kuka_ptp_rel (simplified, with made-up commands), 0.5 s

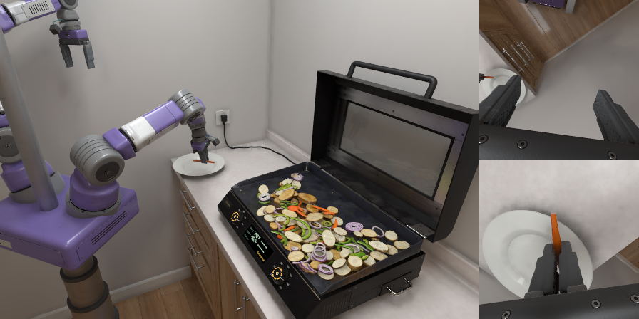R joints 21 62 27 75 -64 44 -58, 620 -202 109, 26 2 -97, -96 -2 -26, 9. L joints -37 9 -18 74 -17 104 16, 377 174 572, 0 0 -100, 0 100 0, 94. Torso joints 415. Camera -578 -831 780, 84 32 -45, 35 -94 -2

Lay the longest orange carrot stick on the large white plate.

R: PTP_REL {A1 -9.31, A2 18.77, A3 0.60, A4 -26.68, A5 0.80, A6 2.86, A7 -8.40}
R: GRIP(7.8)
L: PTP_REL {A1 -0.03, A2 -0.02, A3 0.02, A4 0.02, A5 -0.01, A6 0.01, A7 0.05}
